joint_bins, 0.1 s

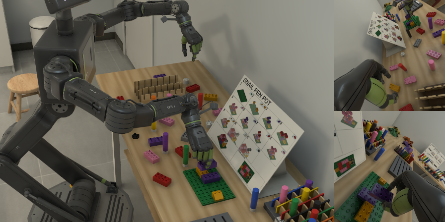R joints 86 42 -100 89 47 -94 113, 569 -321 96, 4 -9 -99, 46 -88 10, 16, tips 15 26 124, 15 67 126, 7 45 63, -10 43 56, -22 42 51. L joints 82 65 -68 96 101 -70 -20, 501 282 223, -1 0 -100, -64 77 1, 26, tips 15 -18 124, 15 -75 125, 6 -44 74, -10 -40 66, -21 -39 59. Torso joints 364. Base. Camera 493 -1613 1143, -4 84 -54, 100 6 2

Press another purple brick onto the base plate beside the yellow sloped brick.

123 130 128 120 125 134 129 2 128 128 128 128 128 128 128 128 128 128 128 128 128 128 128 128 128 128 128 128 128 128 72 128 128 128 128 128 128 128 128 128 128 128 128 128 128 128 128 128 128 128
